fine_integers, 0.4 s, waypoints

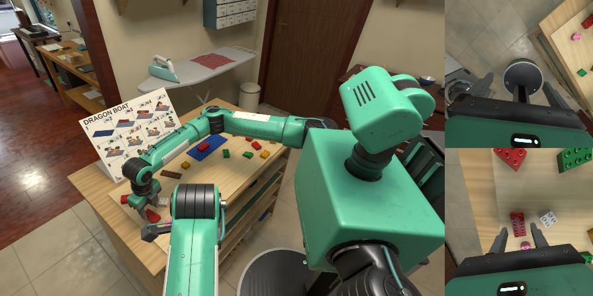R 650 -62 57, 0 0 -100, -41 -91 0, 50. L 412 178 252, 0 0 -100, 10 -99 0, 110. Base. Camera 354 414 792, 6 -76 -65, -99 -10 3
64962,-6208,5675,30677,-6578,6,5022,41212,17846,25228,31370,1586,-39,11000,0,0,0

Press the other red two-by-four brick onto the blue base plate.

65039,-6113,5057,30721,-6606,58,5022,41203,17789,25231,31357,1476,-79,11000,3,14,11
